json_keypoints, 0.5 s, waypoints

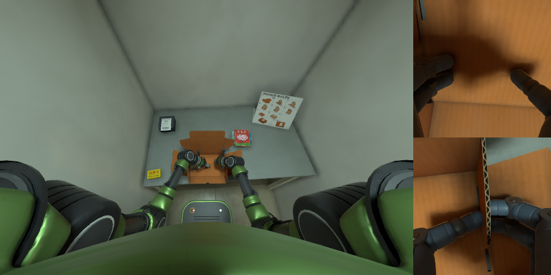R 450 -119 805, 41 -13 -90, -4 -99 12, 0, tips 0 -5 127, 12 9 130, -12 8 130. L 397 45 796, 3 0 -100, 0 -100 0, 66, tips 0 42 142, 12 -41 142, -12 -41 142. Base. Head 0 60. Camera 95 -1 1744, 50 0 -87, 0 -100 0
{"right": {"points": [401.7, -103.7, 913.5, 450.9, -109.4, 803.7, 450.1, -129.2, 806.2], "thumb": [0.0, -5.3, 127.5], "index": [11.5, 9.2, 129.5], "middle": [-11.5, 8.0, 130.2]}, "left": {"points": [393.2, 45.0, 915.6, 397.2, 2.1, 795.6, 397.1, 88.3, 795.7], "thumb": [0.0, 42.4, 141.6], "index": [11.5, -40.9, 142.4], "middle": [-11.5, -41.0, 142.3]}, "base": [0.0, 0.0, 0.000], "head": [-0.001, 1.047]}

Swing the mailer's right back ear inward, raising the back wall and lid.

{"right": {"points": [403.4, -103.2, 907.9, 450.7, -108.8, 797.3, 450.1, -128.6, 799.9], "thumb": [0.0, 7.7, 119.5], "index": [11.5, -6.8, 120.5], "middle": [-11.5, -3.0, 122.2]}, "left": {"points": [384.1, 49.2, 953.6, 388.6, 16.8, 834.5, 388.5, 74.9, 832.9], "thumb": [0.0, 26.9, 129.6], "index": [11.5, -24.7, 130.5], "middle": [-11.5, -25.8, 130.9]}, "base": [0.1, 0.0, 0.000]}
